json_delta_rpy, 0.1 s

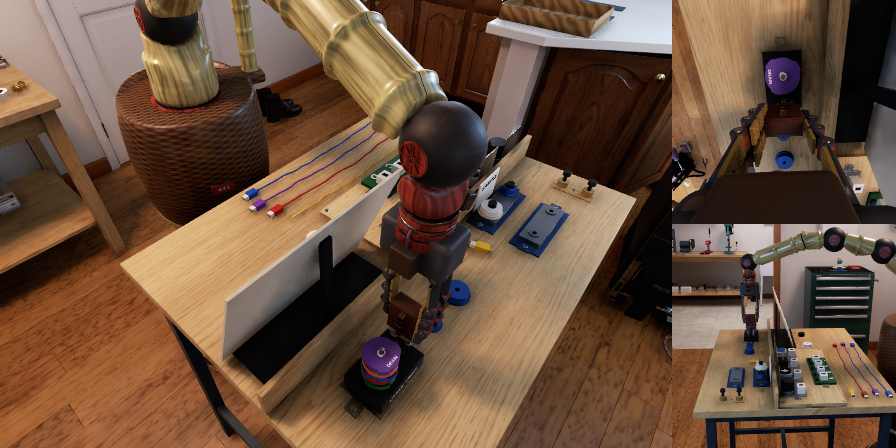R 835 99 121, -1 0 -100, -95 -31 1, 47. Base. Camera 1081 -153 612, -64 35 -68, 49 87 -1

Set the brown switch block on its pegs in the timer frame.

{"arm": {"position": {"x": 0.8, "y": 0.4, "z": -1.8}, "rotation": {"roll": 0.1, "pitch": 0.2, "yaw": 0.0}, "grip": 0.26}}
